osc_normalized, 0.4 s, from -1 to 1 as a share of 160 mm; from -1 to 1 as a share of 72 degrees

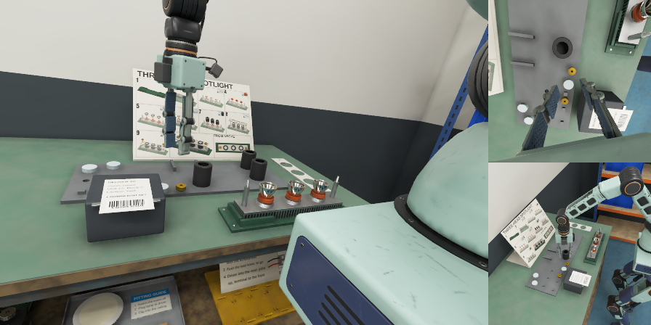R 506 184 130, -1 -1 -100, -93 -37 1, 47. Base. Camera -35 293 291, 83 -45 -33, -42 -90 15

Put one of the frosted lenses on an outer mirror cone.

[0.422, 0.512, -0.001, -0.004, 0.002, 0.139, 0.36, 0.000, 0.000, 0.000]
